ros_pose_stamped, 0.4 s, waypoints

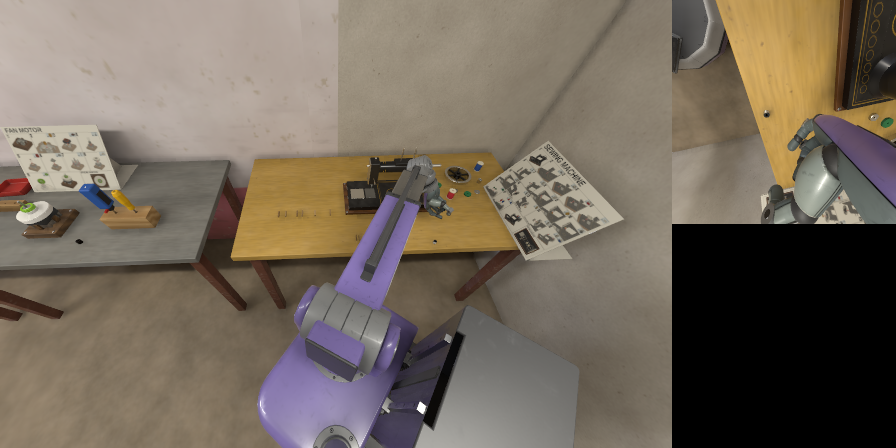R -21 -597 955, -94 10 -32, 27 -36 -89, 27, tips 16 15 107, 16 80 106, 7 36 87, -9 31 78, -18 32 70. Base. Head -55 53. Camera -4 108 1669, 34 -49 -80, -82 -57 0
pose: {position: {x: -0.0208, y: -0.5971, z: 0.9551}, orientation: {x: -0.687, y: -0.436, z: 0.455, w: 0.362}}
gripper: {position: 0.0275}
thumb: {thumb_x: 0.0158, thumb_y: 0.0155, thumb_z: 0.1072}
index: {index_x: 0.0162, index_y: 0.0798, index_z: 0.1064}
middle: {middle_x: 0.0066, middle_y: 0.0361, middle_z: 0.0866}
ring: {ring_x: -0.0086, ring_y: 0.0315, ring_z: 0.0783}
little: {little_x: -0.0180, little_y: 0.0322, little_z: 0.0702}
base: {forward: 0.0000, left: 0.0000, turn_left: 0.000}
head: {pan: -0.963, tilt: 0.926}

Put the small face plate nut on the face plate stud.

pose: {position: {x: -0.0400, y: -0.6015, z: 0.9511}, orientation: {x: -0.682, y: -0.435, z: 0.445, w: 0.385}}
gripper: {position: 0.0276}
thumb: {thumb_x: 0.0159, thumb_y: 0.0154, thumb_z: 0.1071}
index: {index_x: 0.0163, index_y: 0.0791, index_z: 0.1060}
middle: {middle_x: 0.0066, middle_y: 0.0362, middle_z: 0.0868}
ring: {ring_x: -0.0086, ring_y: 0.0313, ring_z: 0.0778}
little: {little_x: -0.0177, little_y: 0.0325, little_z: 0.0709}
base: {forward: 0.0000, left: 0.0001, turn_left: 0.000}
